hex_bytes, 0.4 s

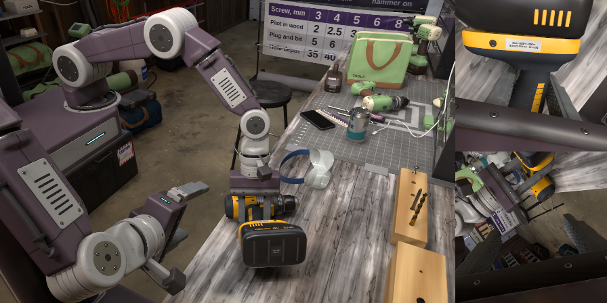R -71 441 452, 35 46 82, -40 86 -31, 94. L 63 591 546, 2 96 -30, -100 3 5, 43. Camera 638, 0 56 83, 100 0 0

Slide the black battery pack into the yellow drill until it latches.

80080080080080080024F7926FD8338DF7584A0B25
